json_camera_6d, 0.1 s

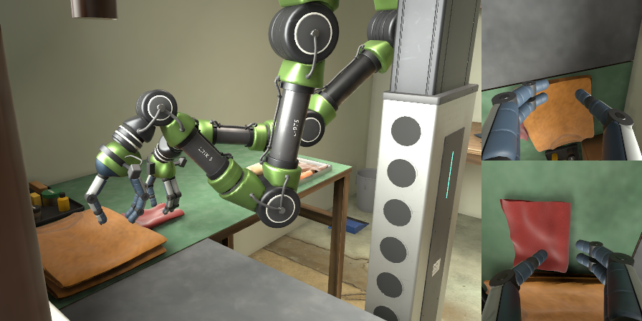R -225 125 1187, -6 95 30, 78 23 -58, 43, tips 0 -31 146, 12 30 146, -12 30 147. L -254 112 863, -11 97 23, -83 4 -55, 40, tips 0 29 145, 12 -28 147, -12 -28 147. Base. Camera 534, -1 -95 -30
{"right": {"position": [-0.225, 0.125, 1.187], "rotation": [0.620, -0.197, 0.760, 0.783, 0.228, -0.579], "gripper": 0.043, "thumb": [0.000, -0.031, 0.146], "index": [0.012, 0.030, 0.146], "middle": [-0.012, 0.030, 0.147]}, "left": {"position": [-0.254, 0.112, 0.863], "rotation": [0.540, 0.249, -0.804, -0.835, 0.039, -0.549], "gripper": 0.040, "thumb": [0.000, 0.029, 0.145], "index": [0.012, -0.028, 0.147], "middle": [-0.012, -0.028, 0.147]}, "base": [0.000, 0.000, 0.000]}

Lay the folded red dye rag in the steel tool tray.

{"right": {"position": [-0.224, 0.138, 1.190], "rotation": [0.627, -0.220, 0.747, 0.778, 0.222, -0.588], "gripper": 0.043, "thumb": [0.000, -0.031, 0.146], "index": [0.012, 0.029, 0.146], "middle": [-0.012, 0.030, 0.147]}, "left": {"position": [-0.254, 0.112, 0.863], "rotation": [0.540, 0.249, -0.804, -0.835, 0.039, -0.549], "gripper": 0.040, "thumb": [0.000, 0.029, 0.145], "index": [0.012, -0.028, 0.147], "middle": [-0.012, -0.028, 0.147]}, "base": [0.000, 0.000, 0.000]}
